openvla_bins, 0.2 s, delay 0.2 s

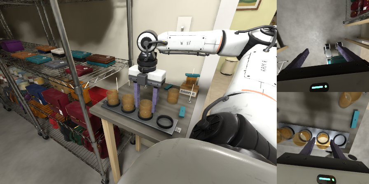R 30 61 524, 0 85 52, 87 26 -42, 65. L -378 100 -56, 0 85 52, 48 -45 75, 128. Base. Head -61 31. Camera 386, 0 -86 -52

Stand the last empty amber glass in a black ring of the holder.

128 125 126 128 128 128 139 128 128 128 128 128 128 255 128 128 128 128 128
